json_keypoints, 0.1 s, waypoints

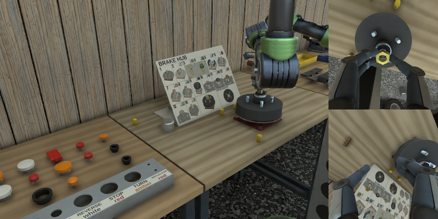R 378 -180 203, 0 0 -100, -80 60 0, 59, tips 0 -39 145, 12 38 146, -12 37 146. L 298 -41 167, -1 1 -100, 19 -98 -1, 24, tips 0 21 145, 12 -19 147, -12 -21 147. Base. Camera -415 961 618, 74 -52 -43, -59 -81 -5
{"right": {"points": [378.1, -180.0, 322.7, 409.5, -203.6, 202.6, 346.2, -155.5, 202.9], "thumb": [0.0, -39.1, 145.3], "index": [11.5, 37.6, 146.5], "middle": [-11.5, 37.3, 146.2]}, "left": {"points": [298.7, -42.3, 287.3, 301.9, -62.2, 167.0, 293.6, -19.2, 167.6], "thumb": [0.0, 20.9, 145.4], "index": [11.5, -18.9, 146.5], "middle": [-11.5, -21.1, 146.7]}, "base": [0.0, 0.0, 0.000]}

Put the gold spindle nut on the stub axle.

{"right": {"points": [378.6, -179.6, 322.3, 410.5, -202.9, 202.2, 346.7, -155.1, 202.5], "thumb": [0.0, -38.9, 145.2], "index": [11.5, 37.9, 146.5], "middle": [-11.5, 37.7, 146.2]}, "left": {"points": [298.3, -41.2, 277.4, 299.5, -54.2, 157.3, 294.2, -26.4, 157.6], "thumb": [0.0, 15.2, 143.9], "index": [11.5, -15.9, 146.0], "middle": [-11.5, -14.2, 144.7]}, "base": [0.3, 0.2, 0.000]}
